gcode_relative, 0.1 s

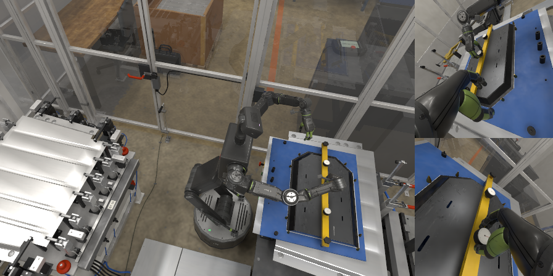R 617 9 277, -1 -1 -100, 17 99 -2, 36, tips 15 16 124, 24 66 126, 6 68 126, -10 43 56, -22 42 51. L 428 292 389, -1 0 -100, -58 81 1, 57, tips 15 -11 124, 24 -83 126, 6 -83 125, -10 -40 66, -21 -39 60. Base. Camera 58 -1062 1865, -13 61 -78, 97 25 3

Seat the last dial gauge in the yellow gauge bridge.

T1 G91 G1 X0.0 Y0.0 Z0.0 A0.0 B0.0 C0.0 S43.8
T1 M100 (thumb) 0.0 -2.9 0.0
T1 M100 (index) 0.1 2.7 0.0
T1 M100 (middle) 0.0 2.6 0.1
T2 G91 G1 X0.0 Y0.0 Z0.0 A0.0 B0.0 C0.0 S57.2
